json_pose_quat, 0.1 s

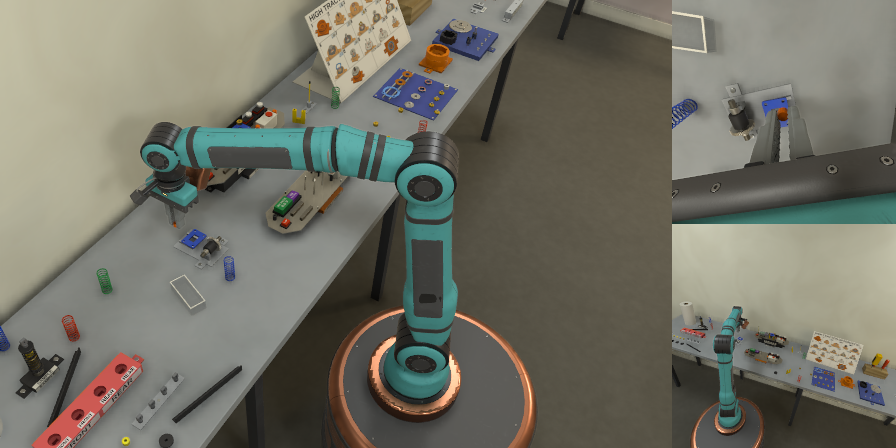R 691 7 952, 0 1 -100, 94 -35 0, 11. Camera 201 1031 2125, 8 -68 -73, -98 -17 6
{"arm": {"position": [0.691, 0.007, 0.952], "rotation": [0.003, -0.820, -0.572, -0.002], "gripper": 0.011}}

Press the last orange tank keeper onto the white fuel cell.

{"arm": {"position": [0.645, -0.043, 0.957], "rotation": [0.000, -0.820, -0.572, 0.002], "gripper": 0.000}}
